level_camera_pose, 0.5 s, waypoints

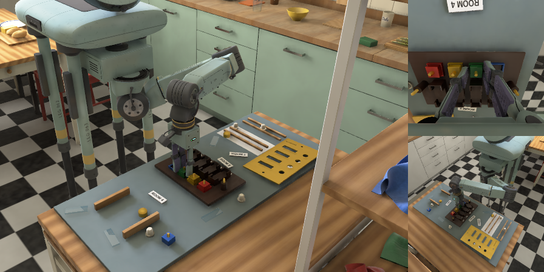R -48 718 980, 1 100 0, -68 0 74, 31. Base. Camera 770, 1 53 85, 100 -1 0
R488679495501600500432500574031 B500500500

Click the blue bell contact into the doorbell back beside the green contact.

R488672493500600500432500573040
